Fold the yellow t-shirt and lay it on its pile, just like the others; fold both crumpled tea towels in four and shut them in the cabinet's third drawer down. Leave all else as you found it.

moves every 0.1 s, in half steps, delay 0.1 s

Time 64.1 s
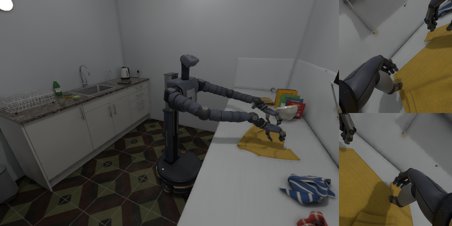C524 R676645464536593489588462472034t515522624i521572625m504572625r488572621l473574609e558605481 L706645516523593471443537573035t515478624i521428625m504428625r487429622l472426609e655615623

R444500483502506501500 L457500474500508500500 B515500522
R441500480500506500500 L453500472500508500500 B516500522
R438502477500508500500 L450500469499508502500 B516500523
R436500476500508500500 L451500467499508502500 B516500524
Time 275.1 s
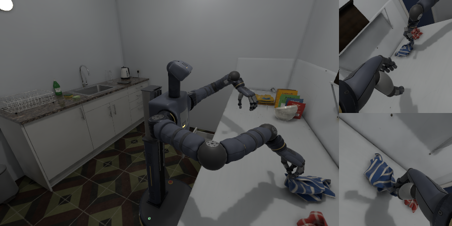C524 R632628378511599494589487456000t512549622i521546624m502556628r488547622l472549610e534583350 L621592474508598485452517586060t515491624i521416625m504415625r488415622l472413610e598585574

R498490499
hold
R502500501t508531481
hold
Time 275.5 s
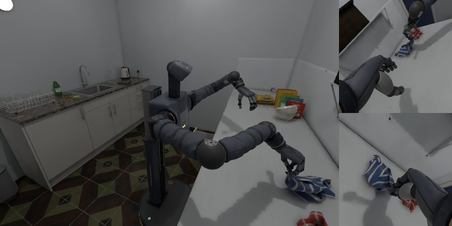C524 R632627377512599494589487456000t512549622i521546624m502556628r488547622l472549610e533582350 L621592474508598485452517586060t515491624i521416625m504415625r488415622l472413610e598585574

R499500502501500498500
hold
R497486503499500497500
R492462507496500494500
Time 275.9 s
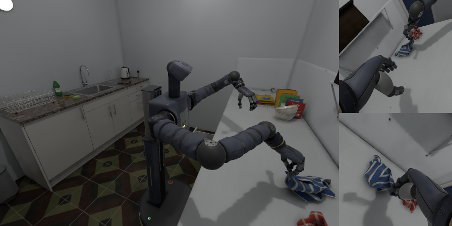C524 R632627378513599494589486456000t512549622i521546624m502556628r488547622l472549610e533582350 L621592474508598485452517586060t515491624i521416625m504415625r488415622l472413610e598585574

R489446510495500491500
R486444511495500491500e488472497
R487444509496500489500e486472496
R487446509494500489500e486476496
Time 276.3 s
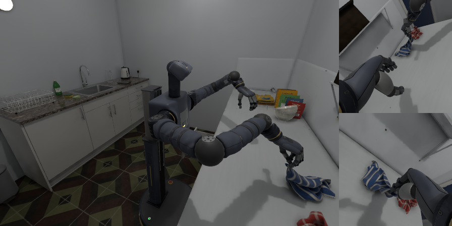C524 R629614380520597490587478457000t512549622i521546624m502556628r488547622l472549610e531577349 L621592474508598485452517586060t515491624i521416625m504415625r488415622l472413610e598584574

R489446510493500490500e491478500
R488446512495500491500e491478500
R488446512495500491500e491478500
R488444512495500491500e492474503
